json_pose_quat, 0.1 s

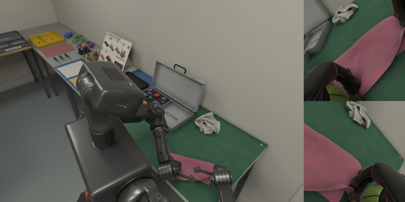R 467 -100 15, 0 -1 -100, 81 58 0, 0, tips 16 49 123, 24 63 125, 6 60 125, -10 40 65, -21 39 59. L 315 18 15, 0 0 -100, -80 -61 0, 5, tips 15 -42 125, 24 -66 125, 7 -60 125, -10 -40 66, -21 -39 60. Base. Camera -51 -407 937, 39 68 -62, 86 -52 -2
{"right": {"position": [0.467, -0.100, 0.015], "rotation": [0.003, 0.457, 0.889, -0.001], "gripper": 0.000, "thumb": [0.016, 0.049, 0.123], "index": [0.024, 0.063, 0.125], "middle": [0.006, 0.060, 0.125], "ring": [-0.010, 0.040, 0.065], "little": [-0.021, 0.039, 0.059]}, "left": {"position": [0.315, 0.018, 0.015], "rotation": [0.001, 0.896, -0.444, -0.002], "gripper": 0.005, "thumb": [0.015, -0.042, 0.125], "index": [0.024, -0.066, 0.125], "middle": [0.007, -0.060, 0.125], "ring": [-0.010, -0.040, 0.066], "little": [-0.021, -0.039, 0.060]}, "base": [0.000, 0.000, 0.000]}

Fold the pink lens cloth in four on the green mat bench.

{"right": {"position": [0.466, -0.101, 0.012], "rotation": [0.001, 0.458, 0.889, -0.006], "thumb": [0.019, 0.073, 0.109], "index": [0.022, 0.049, 0.120], "middle": [0.005, 0.045, 0.118], "ring": [-0.010, 0.040, 0.063], "little": [-0.021, 0.039, 0.057]}, "left": {"position": [0.316, 0.019, 0.014], "rotation": [-0.001, 0.897, -0.443, -0.003], "gripper": 0.000, "thumb": [0.017, -0.060, 0.117], "index": [0.023, -0.058, 0.123], "middle": [0.006, -0.052, 0.122], "ring": [-0.010, -0.040, 0.064], "little": [-0.021, -0.039, 0.058]}}
